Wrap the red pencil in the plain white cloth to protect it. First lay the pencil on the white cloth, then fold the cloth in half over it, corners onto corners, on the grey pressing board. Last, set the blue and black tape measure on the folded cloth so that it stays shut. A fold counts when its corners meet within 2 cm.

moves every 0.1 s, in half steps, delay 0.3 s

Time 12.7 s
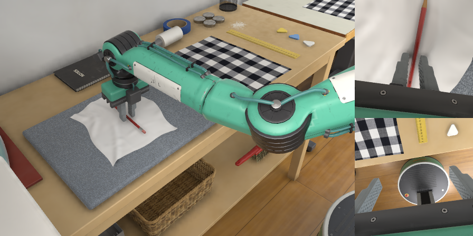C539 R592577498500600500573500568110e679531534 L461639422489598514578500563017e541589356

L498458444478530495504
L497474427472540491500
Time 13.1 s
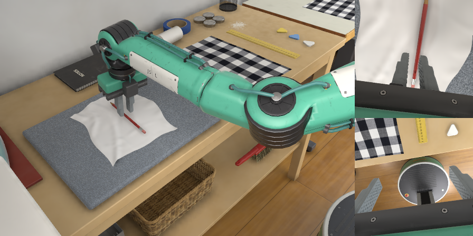C539 R592577498500600500573500568110e679531534 L460631416492599507585503553021e539583356

L495494414467546491504
L496494416466546489500
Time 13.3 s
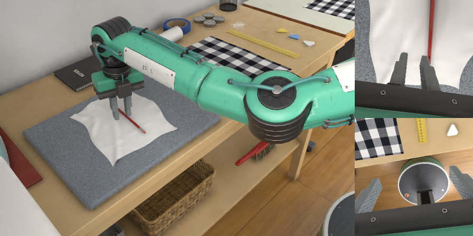C539 R592577498500600500573500568110e679531534 L460630408496600496592505538021e538581356

L497496418467544491500
L498510424470540492500
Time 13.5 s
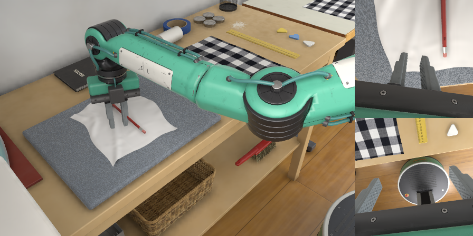C539 R592577498500600500573500568110e679531534 L459630399498599485598505521025e538579354

L497522437475532494500
L499528465486518498500
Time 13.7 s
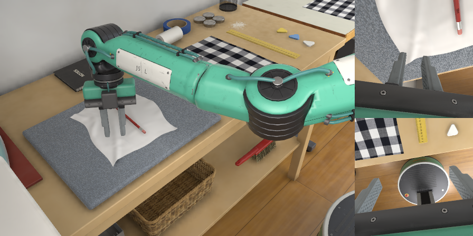C539 R592577498500600500573500568110e679531534 L458629390498596474600503505025e538578353

L503524488
L504514500
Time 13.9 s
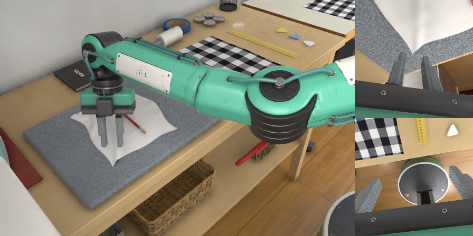C539 R592577498500600500573500568110e679531534 L457632383497594465600500492025e538578351

L503502501500500500500
hold
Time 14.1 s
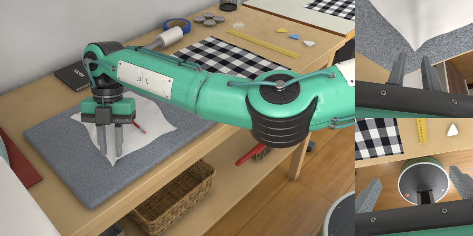C539 R592577498500600500573500568110e679531534 L457635381496593463599500489025e539579350

hold
hold
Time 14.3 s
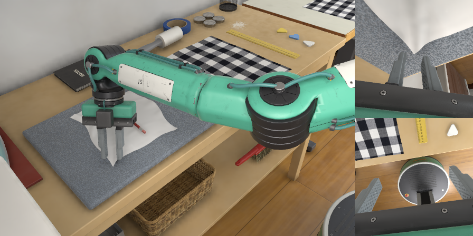C539 R592577498500600500573500568110e679531534 L457636381496593463599500489025e539579351

L505502502
L506506504
L508508503
